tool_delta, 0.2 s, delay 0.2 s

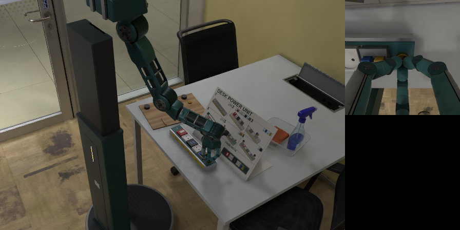R 212 1255 1259, 0 100 -1, 4 -1 -100, 4, tips 0 -10 153, 9 5 152, -9 5 152. Base. Camera 1323, 2 62 78, 100 -2 0

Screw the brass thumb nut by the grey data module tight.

R500499503501499419501i500500500m499500500 B500500500
